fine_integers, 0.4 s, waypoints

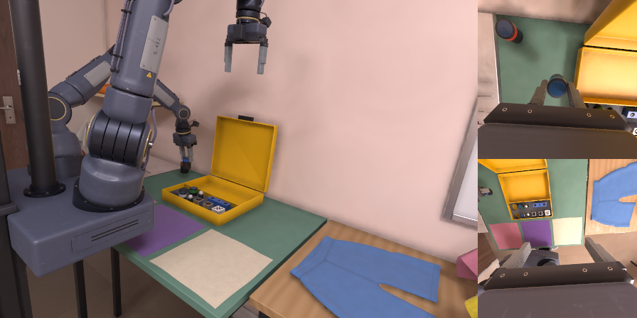R 434 -250 537, 0 0 -100, 0 -100 0, 110. L 612 170 132, 20 0 -98, 0 -100 0, 39. Base. Camera -272 -771 502, 78 57 -27, 60 -79 8
43422,-24989,53727,-31406,0,41,11000,61167,16969,13235,-31227,14,-3095,3903,0,0,0

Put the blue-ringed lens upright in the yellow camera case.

43410,-25028,53722,-31405,2,34,11000,47346,8637,13159,-31229,22,-3030,3312,9,-2,0
